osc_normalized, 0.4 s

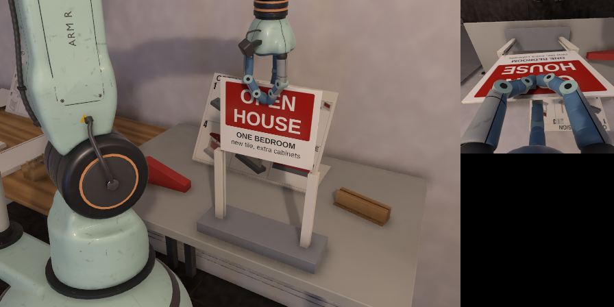R 306 -126 362, 6 0 -100, 52 85 3, 0, tips 0 -7 146, 6 1 145, -9 6 147. Base. Camera -337 -396 595, 78 43 -46, 48 -87 0

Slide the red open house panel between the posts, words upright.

[0.001, -0.002, 0.012, -0.002, 0.000, -0.019, 0.89, 0.000, 0.000, 0.000, 0.000, 0.000, 0.000, 0.000, 0.000, 0.000, 0.000, 0.000, 0.000]
